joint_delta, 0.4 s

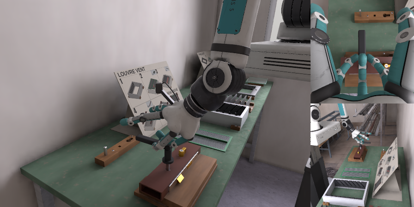R joints -81 45 125 -96 36 -51, 276 415 133, 61 11 -78, -53 -68 -51, 80, tips 0 -113 134, 103 -33 136, 11 11 144, 9 -12 120, -15 -7 145. Torso joints 883. Base. Camera -66 808 423, 63 -70 -32, -74 -67 1

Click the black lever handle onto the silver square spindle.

R505513498469497534485t500501500i500500500m491492494r500500500l511506494 B500500500
